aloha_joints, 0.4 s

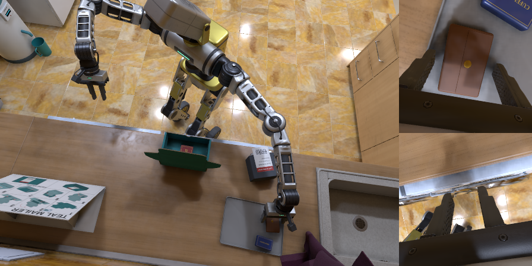R joints 122 46 -107 99 -71 67 18, 502 -152 172, 31 30 -90, 55 -83 -9, 34. L joints 103 78 -114 36 -77 64 -5, 385 765 22, 28 22 -93, 62 -79 0, 81. Torso joints 374. Base. Camera 658 500 1120, -31 -20 -93, -65 76 5
[1.793, 1.362, -1.997, 0.629, -1.338, 1.124, -0.094, 0.74, 2.127, 0.806, -1.876, 1.733, -1.233, 1.174, 0.317, 0.31, 0.374, 0.000, 0.000, 0.000]

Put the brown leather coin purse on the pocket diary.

[1.793, 1.361, -1.998, 0.630, -1.341, 1.123, -0.088, 0.37, 2.127, 0.807, -1.876, 1.733, -1.232, 1.174, 0.317, 0.31, 0.374, 0.000, 0.000, 0.000]
